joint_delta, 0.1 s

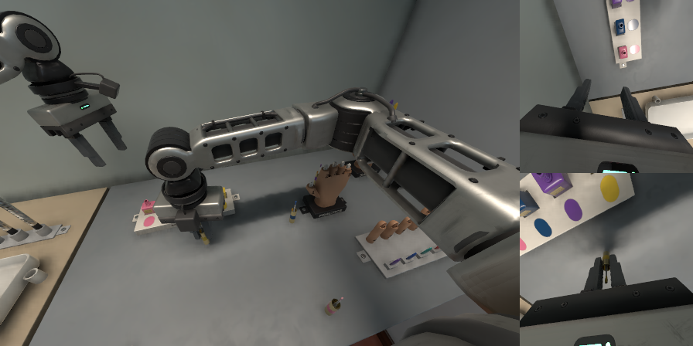R joints 91 9 -93 102 90 -86 -75, 352 41 54, 0 1 -100, -21 -98 -1, 13. L joints 96 35 -78 70 93 -104 101, 538 219 177, -1 -6 -100, -91 42 -2, 54. Torso joints 301. Base. Head -16 41. Camera 121 -23 403, 73 -21 -65, -27 -96 0

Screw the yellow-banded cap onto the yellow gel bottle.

R527568543554535516482487 L485505550506567526552480 T498 B500500500 E500500
